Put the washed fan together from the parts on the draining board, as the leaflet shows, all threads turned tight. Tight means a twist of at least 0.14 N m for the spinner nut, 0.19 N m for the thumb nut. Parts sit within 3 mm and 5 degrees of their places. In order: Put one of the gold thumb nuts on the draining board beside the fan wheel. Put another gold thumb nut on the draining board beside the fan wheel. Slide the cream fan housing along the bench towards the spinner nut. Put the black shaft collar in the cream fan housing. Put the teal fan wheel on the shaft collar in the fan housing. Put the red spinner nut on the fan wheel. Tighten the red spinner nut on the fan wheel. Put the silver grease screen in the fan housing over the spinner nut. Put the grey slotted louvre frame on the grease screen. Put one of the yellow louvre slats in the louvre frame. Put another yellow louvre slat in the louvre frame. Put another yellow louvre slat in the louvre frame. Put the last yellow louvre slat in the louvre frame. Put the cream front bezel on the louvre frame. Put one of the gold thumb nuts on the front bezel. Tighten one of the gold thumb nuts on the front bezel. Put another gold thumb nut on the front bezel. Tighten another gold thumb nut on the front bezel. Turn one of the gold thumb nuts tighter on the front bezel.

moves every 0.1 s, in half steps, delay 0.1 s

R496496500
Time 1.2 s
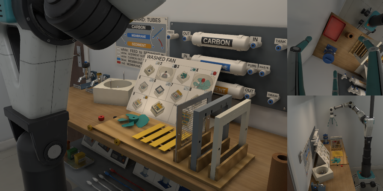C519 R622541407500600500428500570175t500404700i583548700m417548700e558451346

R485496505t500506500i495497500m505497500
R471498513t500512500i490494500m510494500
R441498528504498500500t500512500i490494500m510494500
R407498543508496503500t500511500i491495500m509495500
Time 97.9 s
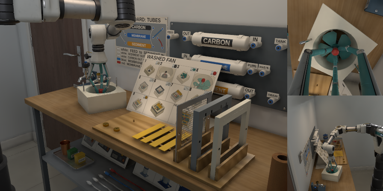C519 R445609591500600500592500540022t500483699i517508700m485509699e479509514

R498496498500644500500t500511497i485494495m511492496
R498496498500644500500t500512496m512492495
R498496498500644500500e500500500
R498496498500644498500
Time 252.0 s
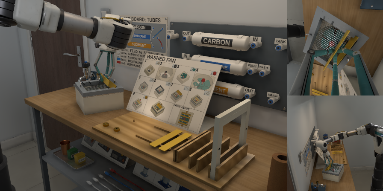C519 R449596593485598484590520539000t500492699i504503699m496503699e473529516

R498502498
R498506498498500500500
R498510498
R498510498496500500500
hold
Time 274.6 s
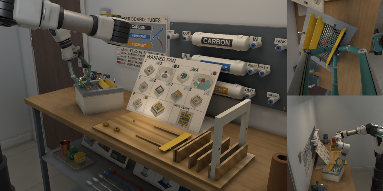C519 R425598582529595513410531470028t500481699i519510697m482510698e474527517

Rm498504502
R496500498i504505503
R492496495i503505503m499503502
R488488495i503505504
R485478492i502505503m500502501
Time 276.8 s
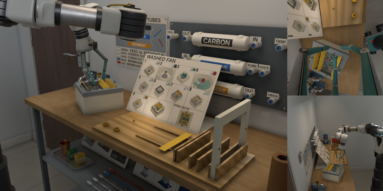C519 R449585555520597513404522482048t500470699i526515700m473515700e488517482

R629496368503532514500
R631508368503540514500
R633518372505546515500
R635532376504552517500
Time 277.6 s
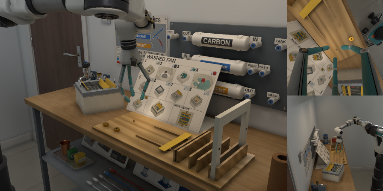C519 R494593513507599510406503533048t500470700i526515700m473515700e478496423

R636566381500550520500
R630560380498544520500
R620558379496538518500
R600554397497528514500
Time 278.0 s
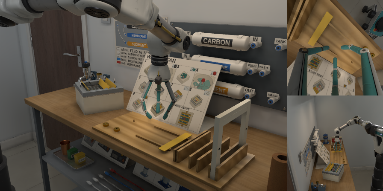C519 R516605493497600509420492559048t500470700i526515700m473515700e475494417

R574550419497520510500
R543542450
R520530476500506502500
R505516492
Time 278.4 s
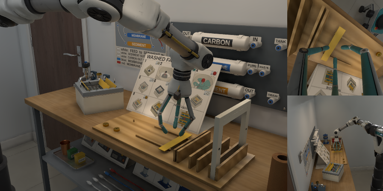C519 R528613480491599508427488568048t500470700i526515700m473515700e477496420

R498506498
hold
hold
hold
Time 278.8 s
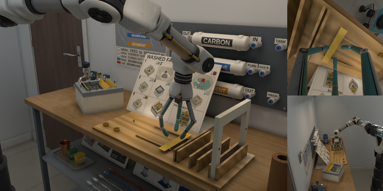C519 R529615480491599509428488568048t500470700i526515700m473515700e477497421

R496496500
hold
hold
R496494502
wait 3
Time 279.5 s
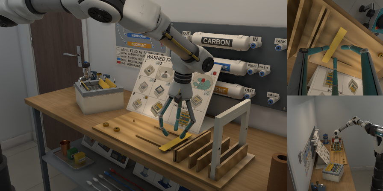C519 R528615480491599509428488568048t500470700i526515700m473515700e477497421

R498504500
R498510500
R496520498
R496526498
R496528498
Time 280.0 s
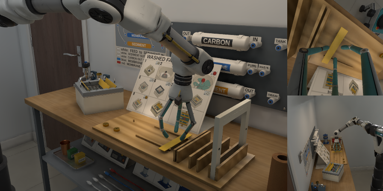C519 R529617480491599509428488568048t500470700i526515700m473515700e478497421

R498526500
R498520500
R496514500
hold
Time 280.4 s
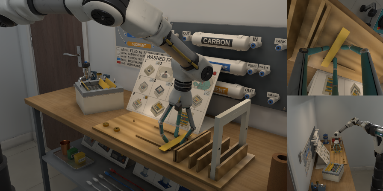C519 R529622480491599509428488568048t500470700i526515700m473515700e479499423

hold
hold
Rt500502500i497498500m503498500
Rt500508500i492495500m508495500
Rt500512500i489494500m511494500
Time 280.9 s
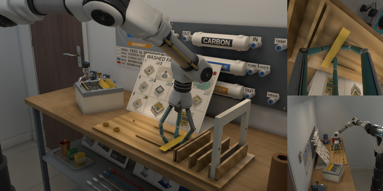C519 R529622480492599509428488568047t500470699i526515700m474515700e479499423

Rt500499500i494496500m511494500
Rt500504498i495496497m505496497
Rt500515495i483489493m515490493
Rt500524494i475486490m522487490
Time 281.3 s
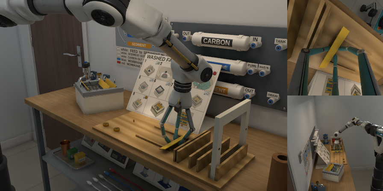C519 R529623480492599508428488568028t500475699i517510699m486509699e479499423

Rt500519494i478488491m520488491
Rt500513497i485491494m515491494
Ri484491493m516491494
hold
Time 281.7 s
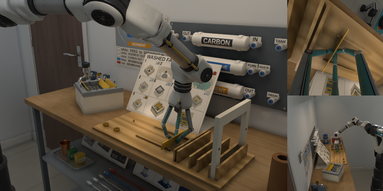C519 R529623480491599509428488568000t500491695i504502695m496502694e479499424

Rt500513495i483490493m517491493
Rt500512496i485492494m515492494
Rt500510497i488493495m512493495
Rt500507499i491495497m509495497
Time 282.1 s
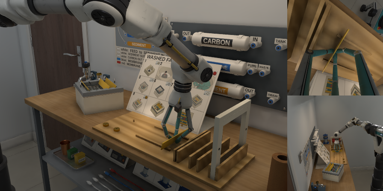C519 R529623480491599509428488568000t500491696i504502696m496502696e479499423

Rt500503499i495497498m505497498
Rt500500499i500499500m501500500
R498494500t500499499i500500499m500500499
R500486498
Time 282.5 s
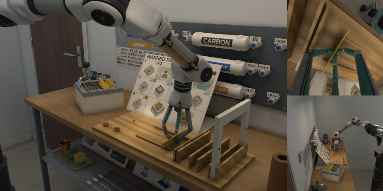C519 R529622480491599509428488568001t500490697i505503697m495503696e479499423

R500476496
R501468494t500501500i499499500
R500472496m501499500
Rt500502500
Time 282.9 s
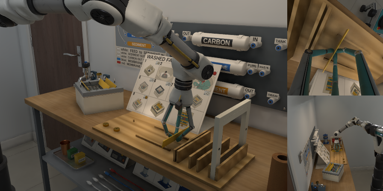C519 R529620479491599509428488568003t500489697i506503696m495504696e478498422

hold
hold
Rt500494502i506503503m498501503
hold
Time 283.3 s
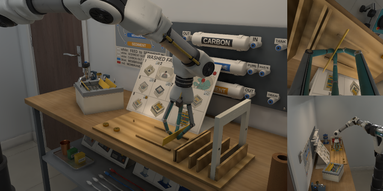C519 R529618479491599509428488568003t500489697i506503697m494504696e478498422

Rm499500502
Rt500498501m503498501
R496496500
Rm504498500
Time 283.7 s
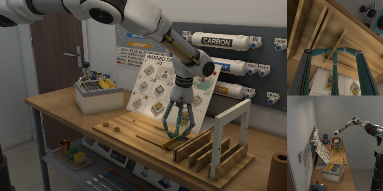C519 R530618479491599509428488568012t500483699i511506700m493504699e478498422

Rt500504499i495497498m504498498
Rt500509497i488494496m509494495
Rt500504500i496498500m501499500
Rt500497501i498499501m498502501
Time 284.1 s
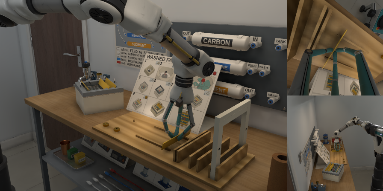C519 R529618479491599509428488568003t500487698i508504698m498501698e478498422

Ri498499501m498502501
Ri496498500
Ri495498500
Rt500505499i494497498m506497498
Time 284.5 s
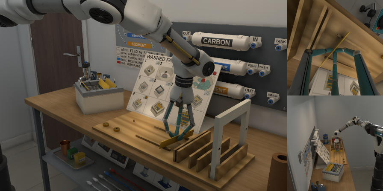C519 R529618479491599509428488568006t500484699i506503700m495502699e478498422

Rt500502500i497499499m502500500
Rt500504500i497499499m503500500
Rt500501500i495498498m504500499
Rt500507497i489494495m511495495
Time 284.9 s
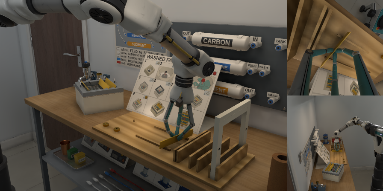C519 R529618479491599509428488568003t500487699i505502700m495502700e478498422

Rt500511496i482490492m517491492
Rt500512495i481490491m519491491
Rt500511496
Rm518492492
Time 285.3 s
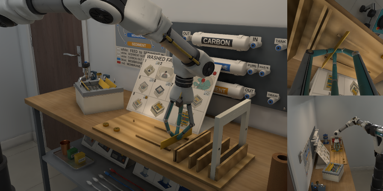C519 R529618479491599509428488568000t500489698i503501699m496500699e478498422

hold
hold
R498488500
R496478502
R487464513498496498500e497502494
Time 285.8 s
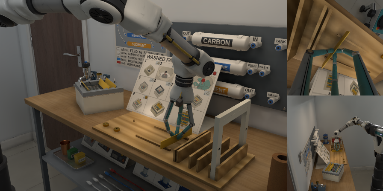C519 R530617479491599509428488568000t500490698i503501699m496501699e478497422

R471454527498492498500
R444450555501484494500
R422452579501476492500
R402454601501470488500
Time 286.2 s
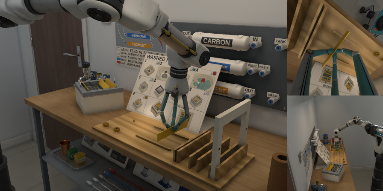C519 R526611483493599508425489565000t500490698i503501699m496501699e476496419

R393456612499466486500
R388458616499466486500
R384460615499464486500
R384460615499466486500
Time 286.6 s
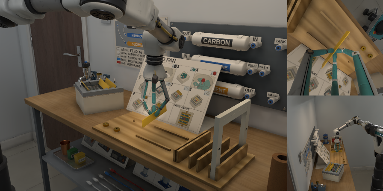C519 R507604503500600507413496548000t500490698i503501699m496501699e477495421

R384460615501466486500
R384460617499466486500
R384462615499464486500
R384462617500464484500
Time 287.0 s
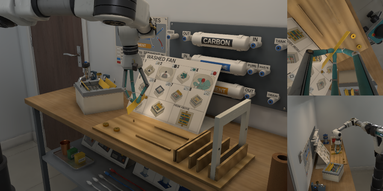C519 R489598523507599508405504530000t500490698i503501699m496501699e482500430

R386462618498464484500e537546620
R386464618498464484500
R386464618496462482500
R386468618496460482500
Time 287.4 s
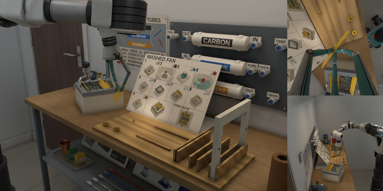C519 R471592543514599509401514509000t500490698i503501699m496501699e488509450

R384472617494458483500
R384476617492456483500
R384478619492452483500e468516682
R386482616492452483500
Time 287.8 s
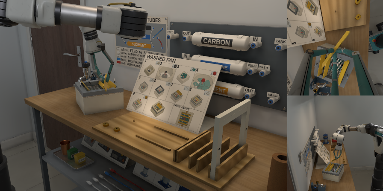C519 R452588563522597509404523484000t500490698i503501699m496501699e488516481

R391488610492454483500
R409506590491460487500
R431524566493470489500
R460538536497482494500
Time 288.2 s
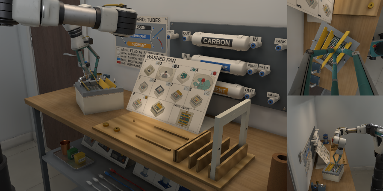C519 R436587581528596510414529459000t500490698i503501699m496501699e480517510

R480544516
R492536503
R496524500
hold
